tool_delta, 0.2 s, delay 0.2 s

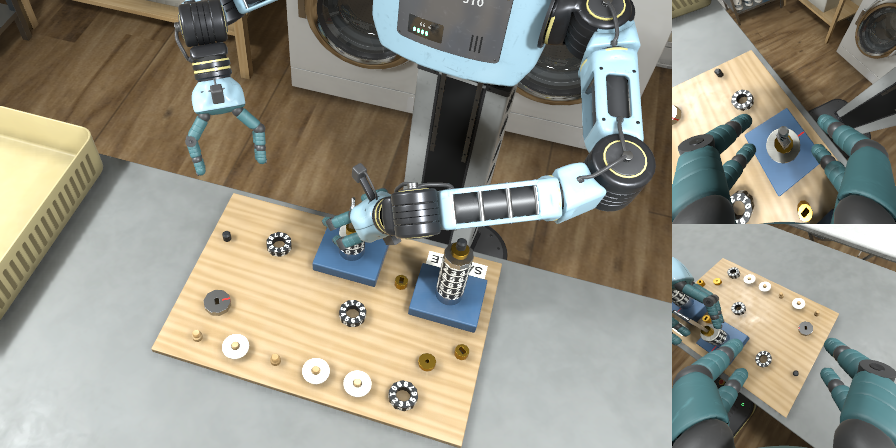R -173 879 774, 16 76 -63, -97 0 -24, 84, tips 19 -50 131, 19 50 131, -19 50 131, -19 -50 131. L 31 982 730, -39 76 52, 80 0 60, 68, tips 19 43 132, 19 -41 131, -19 -40 131, -19 40 131. Camera 1111, 0 81 59, 100 0 0

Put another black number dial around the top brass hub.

R539448591521498475501t500500500i500501500m500500500r500499500 L473527411519500478504t500501500i500496500m500496499r500504499
